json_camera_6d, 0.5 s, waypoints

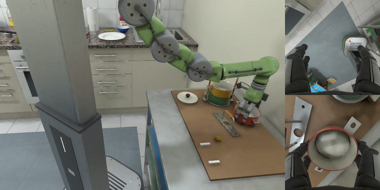R 515 90 926, -3 83 56, 76 -35 56, 104, tips 19 -60 148, 18 60 148, -18 60 148, -18 -59 148. L -462 -339 1261, -3 83 56, 83 33 -44, 126, tips 18 74 147, 18 -74 147, -18 -74 147, -18 74 147. Base. Camera 629, 3 -83 -56
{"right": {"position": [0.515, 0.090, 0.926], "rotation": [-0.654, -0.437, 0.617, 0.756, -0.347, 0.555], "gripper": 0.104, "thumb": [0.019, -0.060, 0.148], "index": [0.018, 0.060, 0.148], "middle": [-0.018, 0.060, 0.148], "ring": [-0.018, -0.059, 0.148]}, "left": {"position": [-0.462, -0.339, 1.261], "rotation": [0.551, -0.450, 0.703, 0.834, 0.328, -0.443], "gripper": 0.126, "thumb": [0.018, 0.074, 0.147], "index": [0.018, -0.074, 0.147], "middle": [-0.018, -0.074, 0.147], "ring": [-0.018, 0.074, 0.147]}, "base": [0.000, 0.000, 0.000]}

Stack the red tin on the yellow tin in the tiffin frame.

{"right": {"position": [0.515, 0.081, 0.919], "rotation": [-0.647, -0.435, 0.627, 0.762, -0.340, 0.551], "gripper": 0.089, "thumb": [0.019, -0.045, 0.149], "index": [0.018, 0.037, 0.150], "middle": [-0.018, 0.035, 0.150], "ring": [-0.018, -0.035, 0.149]}, "left": {"position": [-0.462, -0.338, 1.261], "rotation": [0.551, -0.450, 0.703, 0.834, 0.327, -0.444], "gripper": 0.126, "thumb": [0.018, 0.074, 0.147], "index": [0.018, -0.074, 0.147], "middle": [-0.018, -0.074, 0.147], "ring": [-0.018, 0.074, 0.147]}, "base": [0.000, 0.000, 0.000]}
